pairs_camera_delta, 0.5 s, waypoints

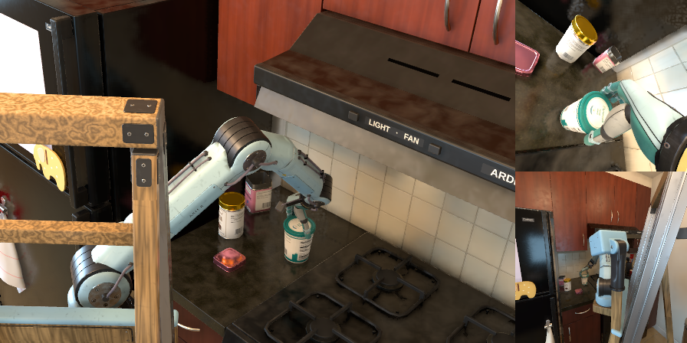R 123 155 1924, 11 79 60, -41 -52 75, 91, tips 15 -6 124, 21 100 125, 4 101 125, -12 95 122, -28 96 106. Camera 2127, 5 -86 -50

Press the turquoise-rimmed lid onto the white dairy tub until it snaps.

position x=-1 y=+5 z=+3 rotation rx=-3.5 ry=-0.9 rz=+1.5 grip=-15 thumb thumb_x=+0 thumb_y=+19 thumb_z=+2 index index_x=-1 index_y=-14 index_z=+2 middle middle_x=+0 middle_y=-4 middle_z=+1 ring ring_x=+0 ring_y=+0 ring_z=+0
